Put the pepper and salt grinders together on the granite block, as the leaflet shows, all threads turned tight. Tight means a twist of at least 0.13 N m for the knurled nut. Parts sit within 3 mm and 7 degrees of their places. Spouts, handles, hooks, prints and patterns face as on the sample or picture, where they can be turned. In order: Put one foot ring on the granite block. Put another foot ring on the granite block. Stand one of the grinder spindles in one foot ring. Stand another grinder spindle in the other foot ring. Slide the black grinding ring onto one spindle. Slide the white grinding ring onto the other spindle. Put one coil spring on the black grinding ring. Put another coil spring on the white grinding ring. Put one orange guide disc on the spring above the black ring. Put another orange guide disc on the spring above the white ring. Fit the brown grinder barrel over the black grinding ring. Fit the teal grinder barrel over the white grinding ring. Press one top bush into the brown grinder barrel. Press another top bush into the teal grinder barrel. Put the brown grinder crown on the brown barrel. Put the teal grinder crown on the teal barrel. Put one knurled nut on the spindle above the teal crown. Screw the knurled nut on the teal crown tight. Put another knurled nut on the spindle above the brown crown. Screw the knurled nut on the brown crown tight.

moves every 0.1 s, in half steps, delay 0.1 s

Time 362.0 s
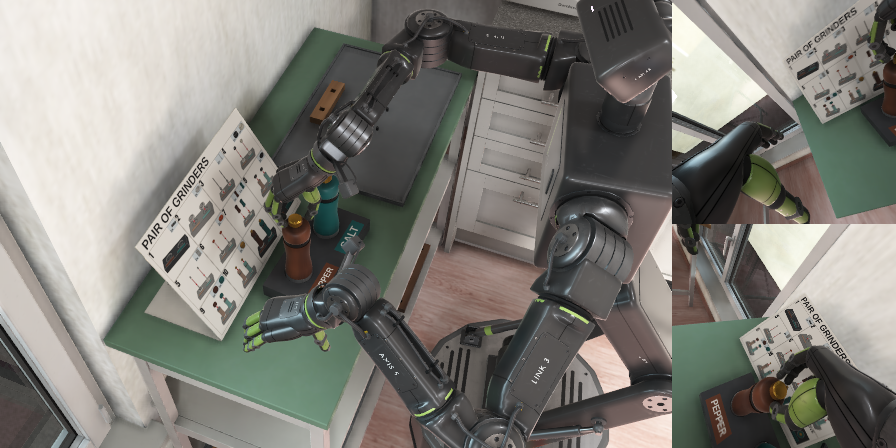C552 R477772469499600503403500476033t515523624i524571626m506571625r490541562l478540558e541723538 L478767400501600500597499476096t515512623i521394624m504394625r487393622l472396602e551756350

R502498502498418498500r500500502e507510520
R502500502498420498500r500500502l501500501
R500496502498420500500r500500502
R502500502500420500500
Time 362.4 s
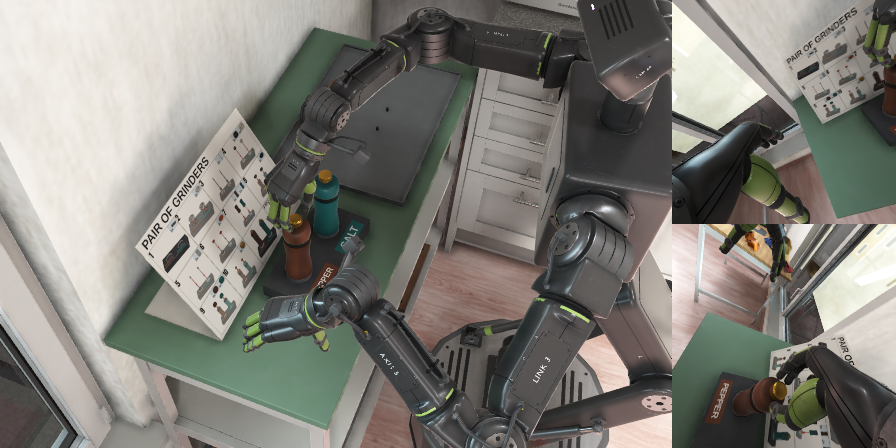C552 R476772469498600502436500423033t515523624i524571626m506571625r490541565l479539559e543725544 L478767400501600500597499476096t515512623i521394624m504394625r487393622l472396602e551755350

R502500502500416500500
R504502500500420500500e481506433
R504502500500436500500
R504498502500458500500
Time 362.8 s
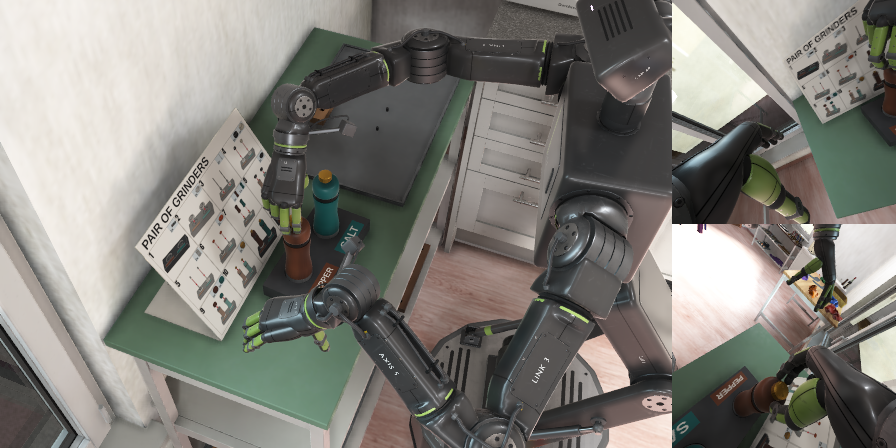C552 R476773469498600501489501401033t515523624i524571626m506571625r490541566l479539560e541730534 L478767400501600500597499476096t515512623i521394624m504394625r487393622l472396602e551756350

R504498502500480500500
hold
hold
hold
